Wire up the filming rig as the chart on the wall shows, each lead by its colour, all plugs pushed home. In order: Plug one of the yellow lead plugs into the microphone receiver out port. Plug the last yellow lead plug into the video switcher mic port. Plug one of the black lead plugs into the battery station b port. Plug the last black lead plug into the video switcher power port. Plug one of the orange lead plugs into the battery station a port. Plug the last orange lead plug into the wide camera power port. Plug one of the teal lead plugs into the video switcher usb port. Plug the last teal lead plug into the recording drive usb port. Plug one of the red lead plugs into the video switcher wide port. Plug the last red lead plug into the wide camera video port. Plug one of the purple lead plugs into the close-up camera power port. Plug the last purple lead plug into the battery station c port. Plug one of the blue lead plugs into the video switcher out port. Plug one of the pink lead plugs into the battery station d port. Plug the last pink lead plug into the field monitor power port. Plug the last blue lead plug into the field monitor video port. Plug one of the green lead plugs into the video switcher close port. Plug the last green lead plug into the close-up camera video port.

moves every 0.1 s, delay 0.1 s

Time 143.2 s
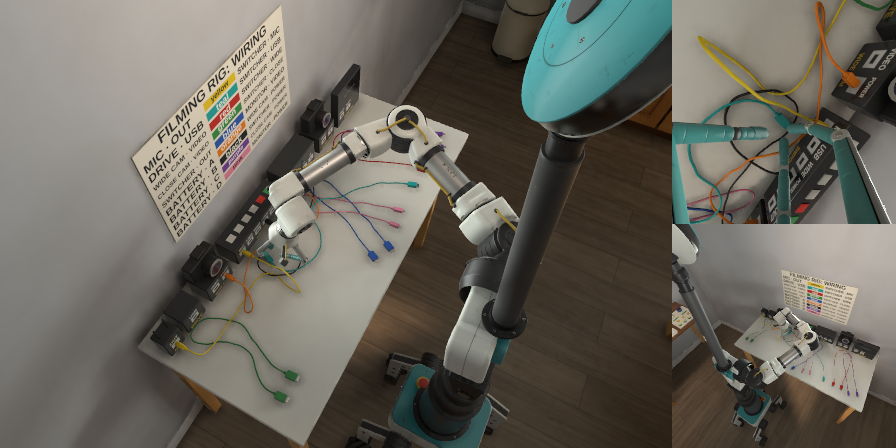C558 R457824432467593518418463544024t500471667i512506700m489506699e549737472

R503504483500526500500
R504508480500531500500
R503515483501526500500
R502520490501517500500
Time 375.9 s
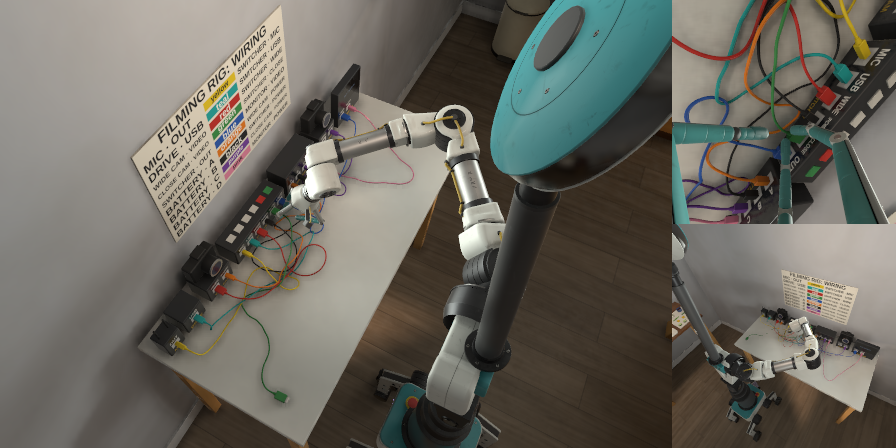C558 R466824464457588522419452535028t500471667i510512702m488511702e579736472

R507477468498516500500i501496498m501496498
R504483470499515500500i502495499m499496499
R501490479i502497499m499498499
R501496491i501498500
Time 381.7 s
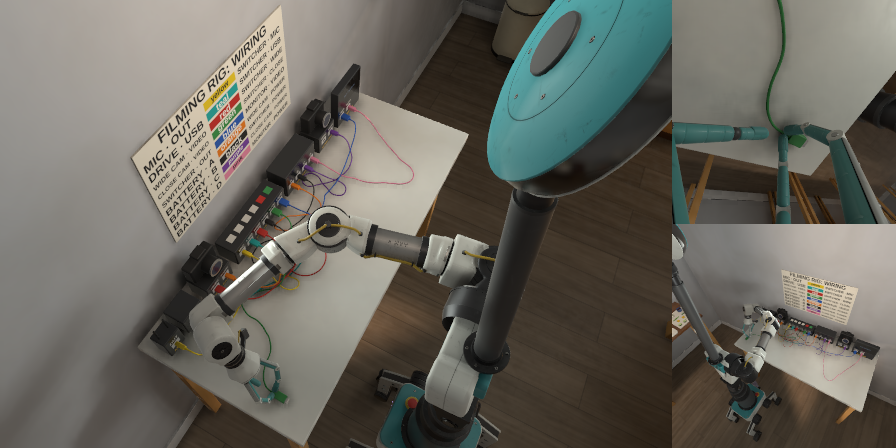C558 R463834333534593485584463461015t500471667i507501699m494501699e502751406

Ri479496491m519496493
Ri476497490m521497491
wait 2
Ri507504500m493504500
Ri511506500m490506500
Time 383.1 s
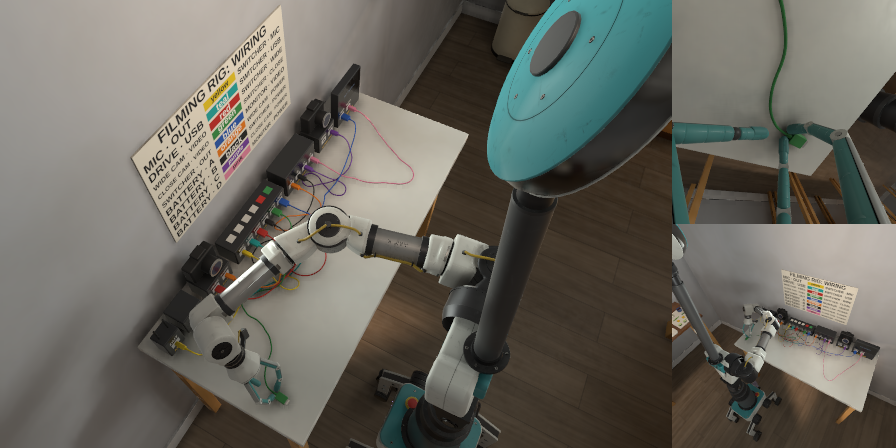C558 R463835333534593485584463461021t500471667i510505699m490505700e502751406

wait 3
R502500498
hold
hold
R501499499m500501500
hold
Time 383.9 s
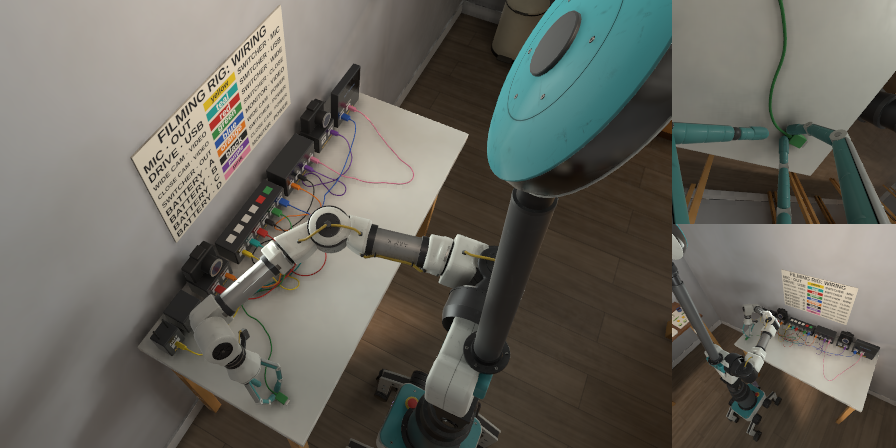C558 R463835333534593485584463461021t500471667i510505699m491505699e502751406

Rm500502500
Rm500501500
Rm500499500
Rm500499500
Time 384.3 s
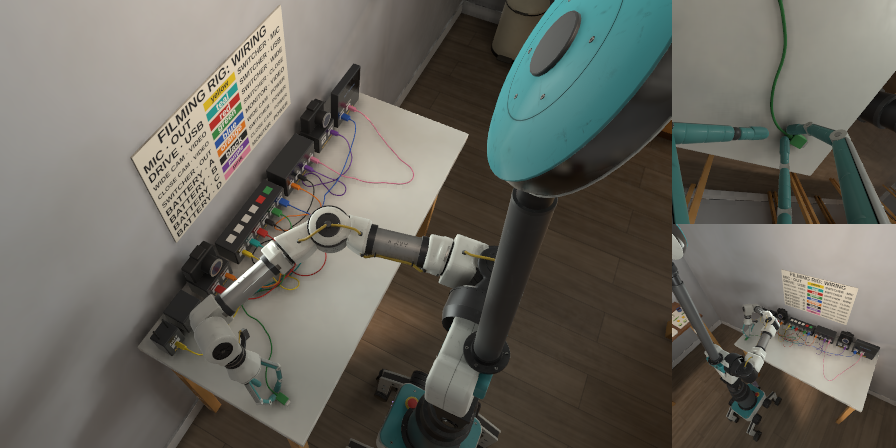C558 R463835333534593485584463461021t500471667i510505699m491506699e502751406

Ri493496498m506496498
hold
Ri495497499m506497499
Ri492497498m509496498
Ri488496497m513495497
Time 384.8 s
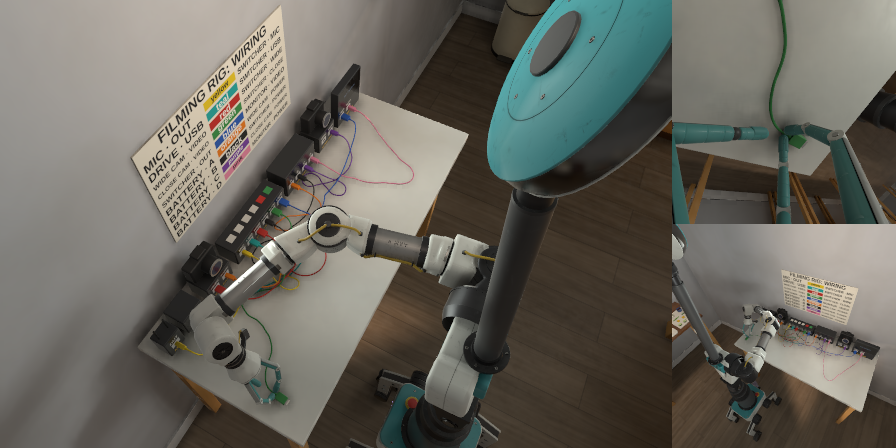C558 R463834333534593485584463461016t500471667i507502699m493503699e502751406

Ri485496495m516494495
Ri481496493m518494493
Ri478496491m520495491
Ri477498491m520496492
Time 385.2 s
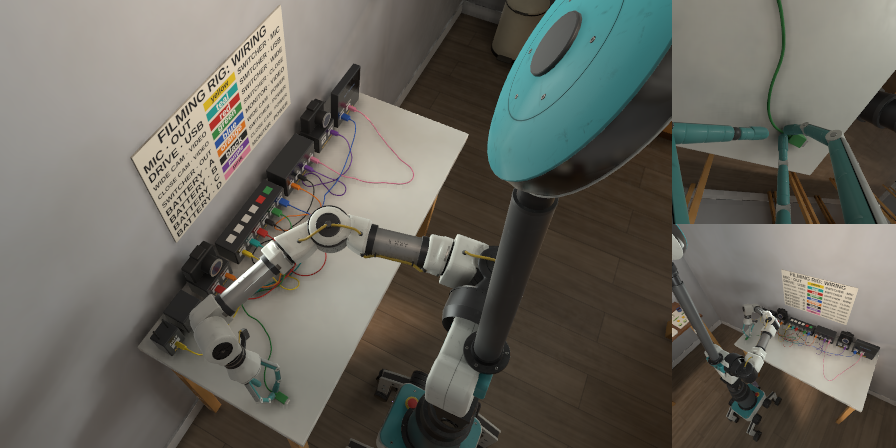C558 R463834333534593485584463461015t500471667i507501699m494502699e502751406

hold
hold
Ri506503500m494503500
Ri509505500m491505500
Ri511506500m489506500
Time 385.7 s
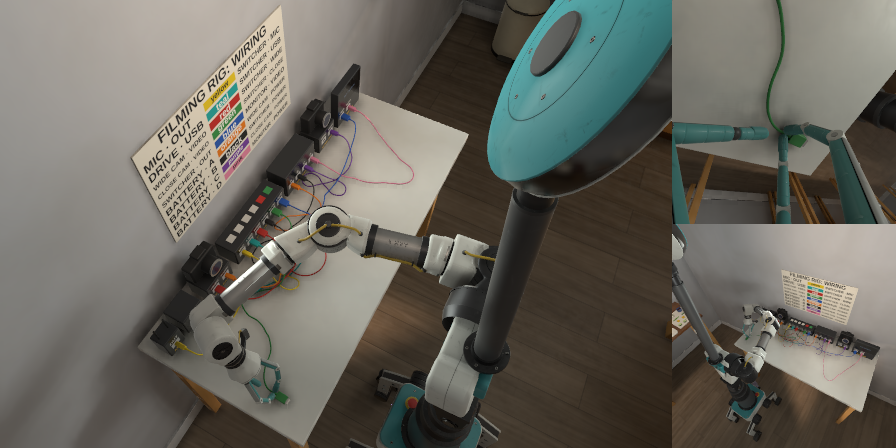C558 R463835333534593485584463461021t500471667i511504699m490504699e502751406

Ri504503500m495503500
Ri497499500m503499500
Ri494498500m506498500
hold
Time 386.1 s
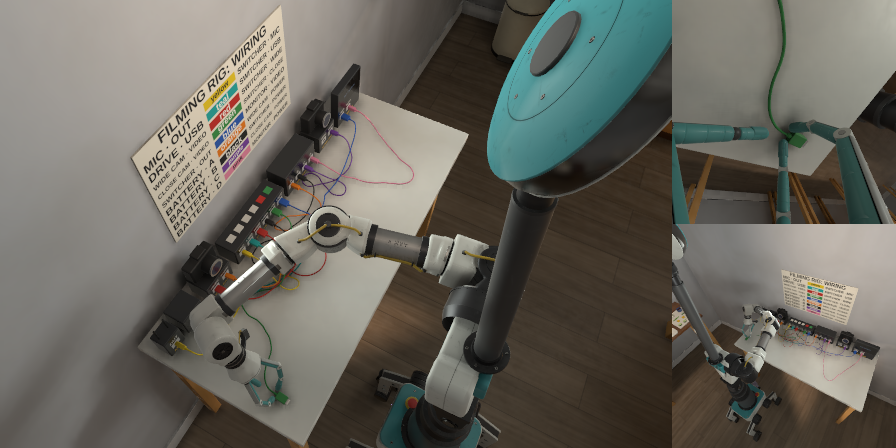C558 R463835333534593485584463461024t500471667i512506699m488506699e502751406

hold
Ri499500500
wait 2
R502499499
hold
R502499498
hold
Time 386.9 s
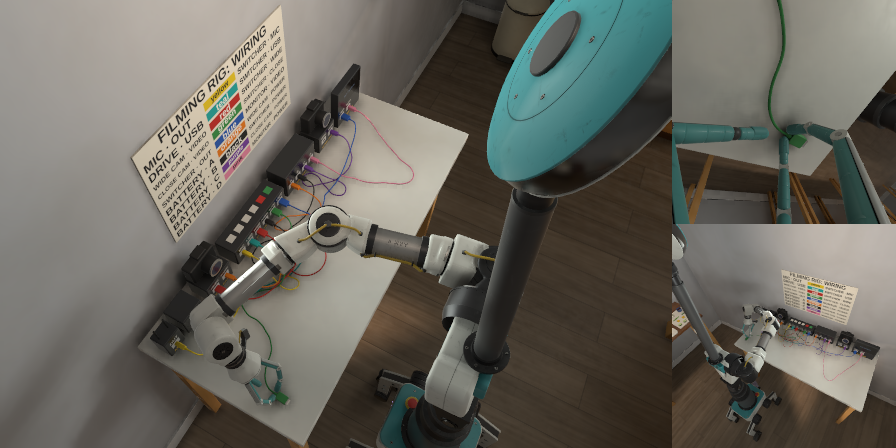C558 R464835333534593485584463461021t500471667i510505699m490505699e502751406

hold
hold
Ri496498500m504498500
Ri493496499m507496499
hold
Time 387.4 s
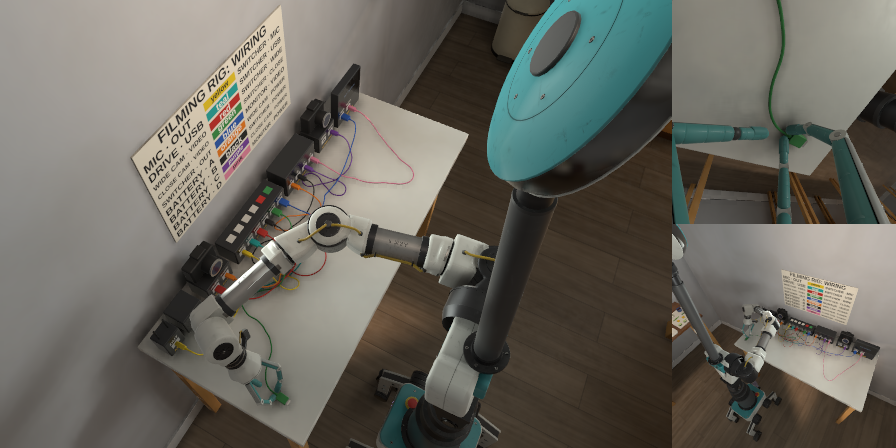C558 R464835333534593485584463461019t500471667i508504699m492504699e502751406

Ri492496497m508496497
Ri488496496m512496496
Ri485496494m515495494
Ri482496493m518495493
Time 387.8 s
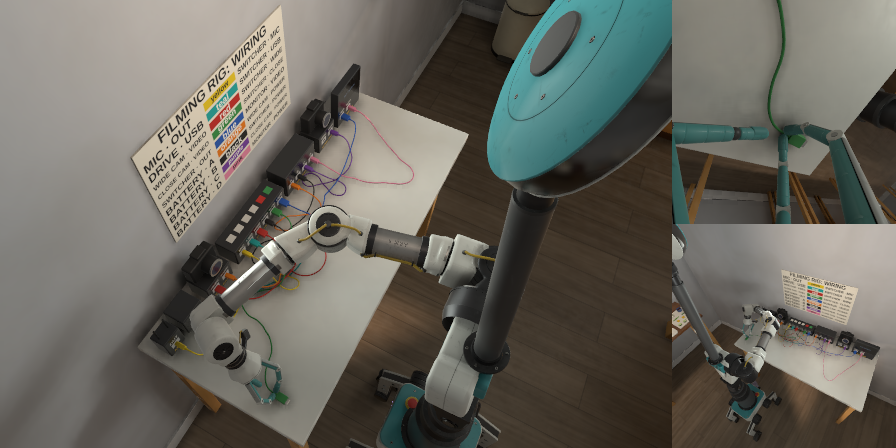C558 R464834333534593485584463461015t500471667i507502699m493502699e502751406

Ri479496491m521495491
Ri477497491m523496491
hold
hold
Ri507504500m493504500
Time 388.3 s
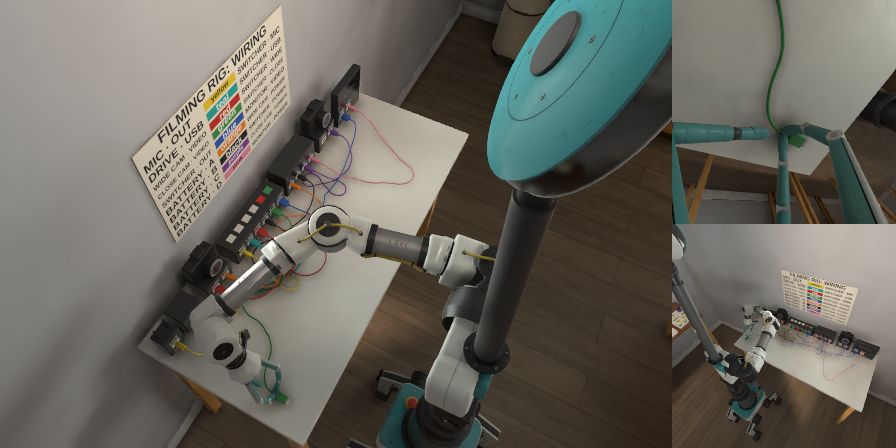C558 R464834333534593485584463461015t500471667i506501699m494502699e502751406

Ri510506500m490506500
Ri511506499m490506499
Ri504502500m496502500
Ri496499501m503499501
